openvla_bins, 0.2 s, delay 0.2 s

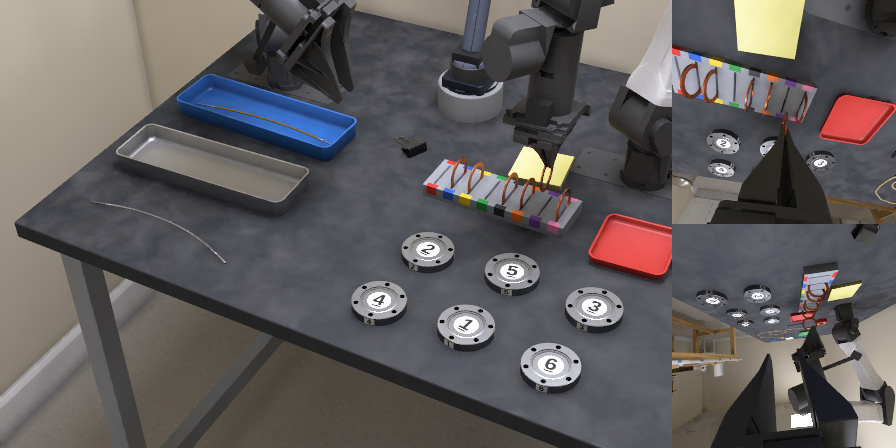R 5 -177 1459, 73 68 2, 48 -54 70, 30. L 282 -86 1454, -4 87 50, 88 27 -39, 1. Camera 957, -5 -78 -63

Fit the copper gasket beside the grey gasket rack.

128 128 128 128 128 128 103 130 132 136 128 134 132 0
